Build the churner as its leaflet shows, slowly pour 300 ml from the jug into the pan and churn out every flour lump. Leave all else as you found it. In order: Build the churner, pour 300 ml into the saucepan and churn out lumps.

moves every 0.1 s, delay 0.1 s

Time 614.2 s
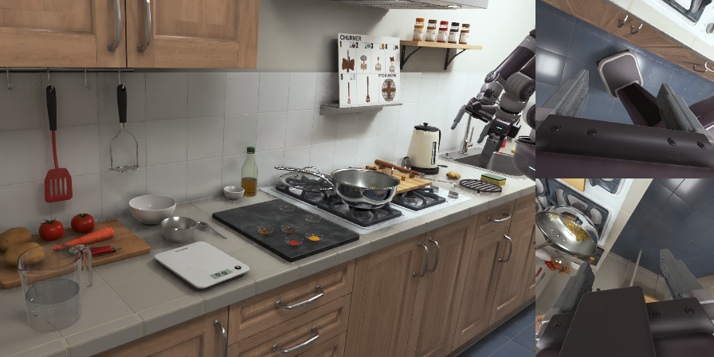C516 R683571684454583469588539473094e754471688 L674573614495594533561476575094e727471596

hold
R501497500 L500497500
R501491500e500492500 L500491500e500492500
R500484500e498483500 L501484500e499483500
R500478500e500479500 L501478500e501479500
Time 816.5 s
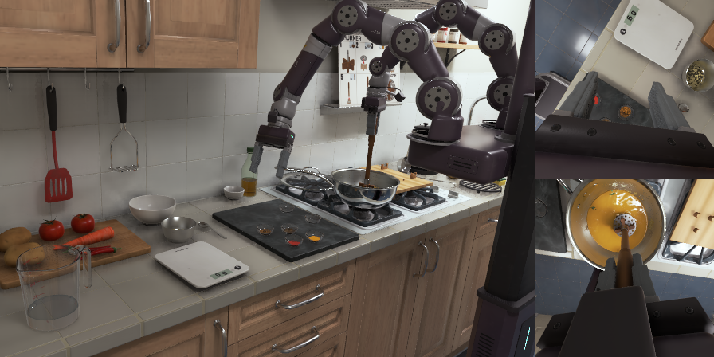C516 R595573672499600500550500587023e639469643 L502587573479589460411500546070e553480580

hold
hold
hold
hold
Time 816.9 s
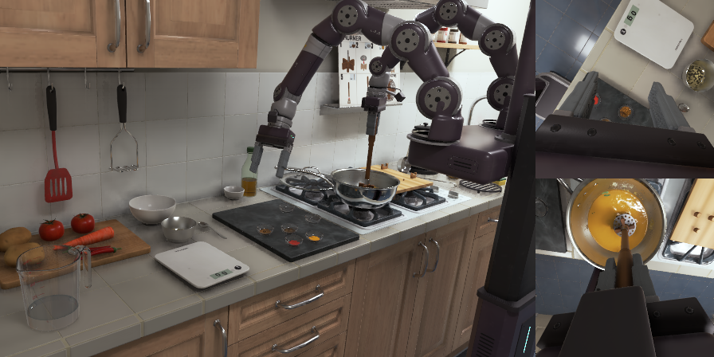C516 R595573672499600500550500587023e639469643 L502587573479589460411500546070e553480580

hold
hold
hold
hold
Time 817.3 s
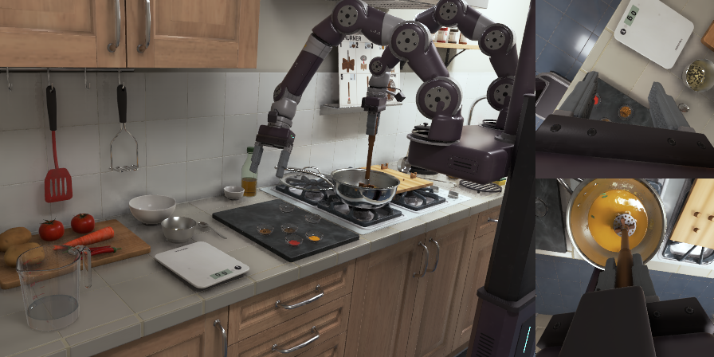C516 R595573672499600500550500587023e639469643 L502587573479589460411500546070e553480580

hold
hold
hold
hold
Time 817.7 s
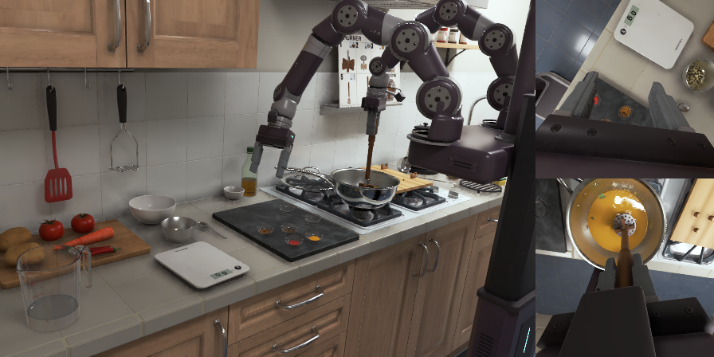C516 R595573672499600500550500587023e639469643 L502587573479589460411500546070e553480580

hold
hold
hold
R507487493502502503500
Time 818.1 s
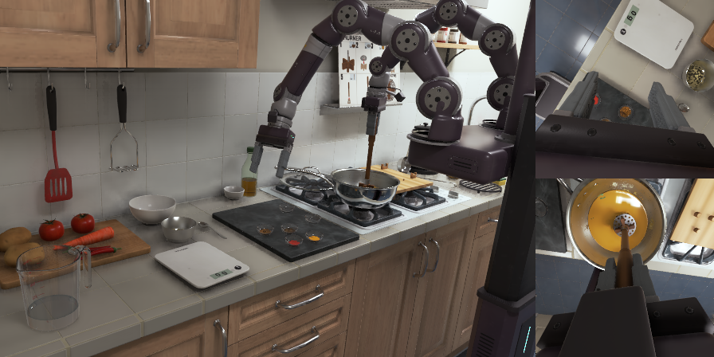C516 R595573672499600500550500587023e639469643 L502587573479589460411500546070e553480580

R514474487504503507500
R524463488505503509500
R532458493505503509500
R537461503505504509500
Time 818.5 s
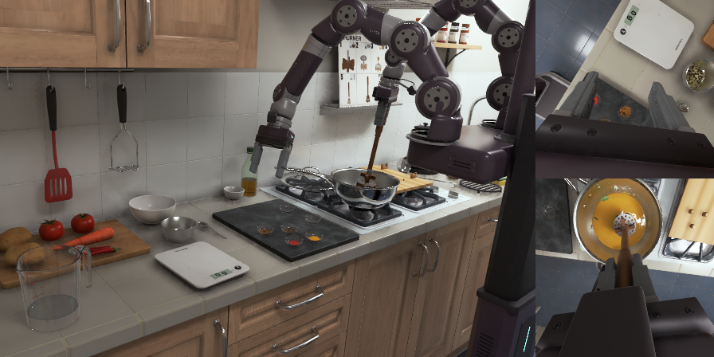C516 R603559667486599509554500584023e656457633 L502587573480589460411500546070e553480580

R537467514504505508500
R535477525503508505500
R531487532502511502500
R528493536502512501500
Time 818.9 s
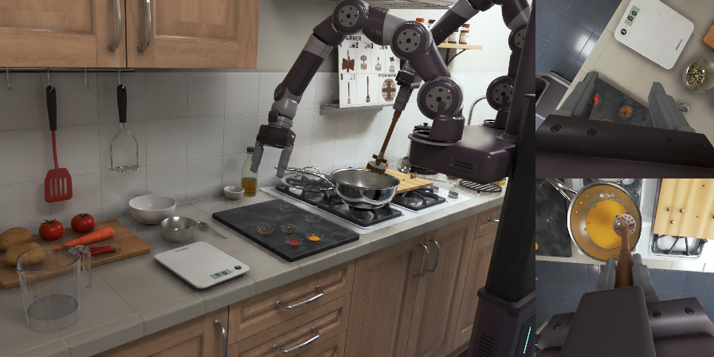C516 R617549674478596516561501579023e669452627 L503587573479589460411500546070e553480580

R526496537501513500500
R523499538500515499500
R519502539499516498500
R514506540497516497500
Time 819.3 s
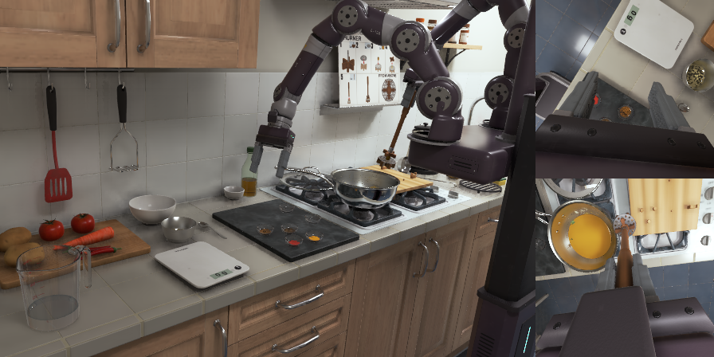C516 R629549692484597519578501562023e670453633 L503587573479589460411500546070e553480580

R510511542495515495500
R505519543493507494500
R500526542491499494500
R497526534492495494500
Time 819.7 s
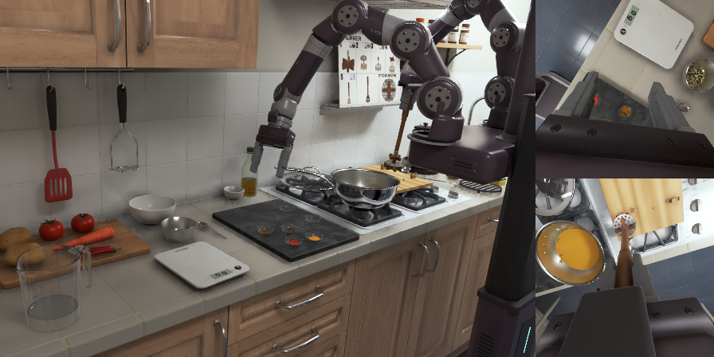C516 R632555708494599509585501553023e664459648 L502587573479589460411500546070e553480580

R496522523495493495500
R497514512497494498500
R499507505498496499500
R500502502
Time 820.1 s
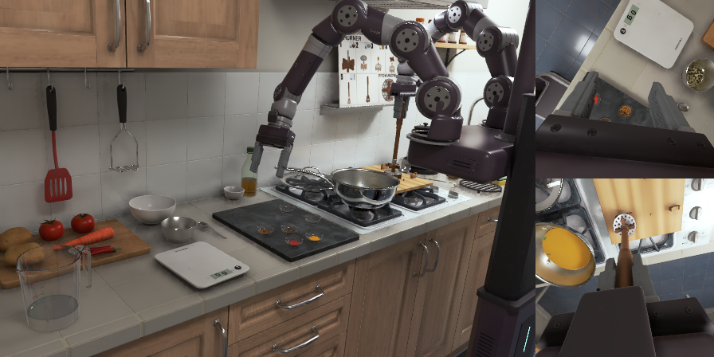C516 R630564717500600500580501560023e657471664 L503587573479589460411500546070e553480580

hold
hold
hold
hold
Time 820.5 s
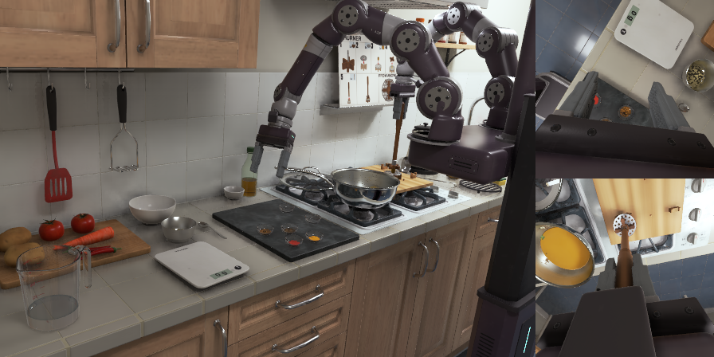C516 R630565717500600500580500560023e657471665 L503587573479589460411500546070e553480580

hold
hold
R503499498502500501500
R504499497503499502500
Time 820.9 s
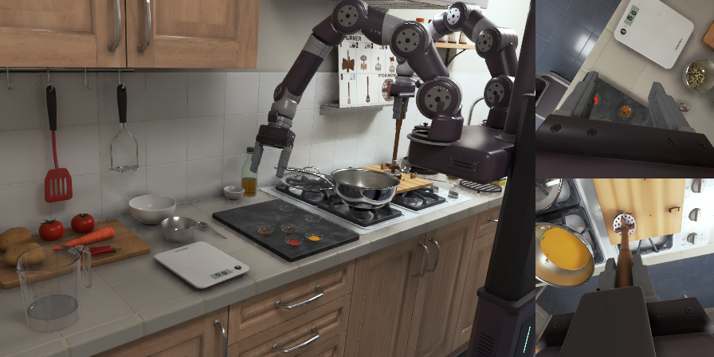C516 R630565718500600500580500560023e657471665 L503587573479589460411500546070e553480580

R503498497502499502500
hold
hold
hold
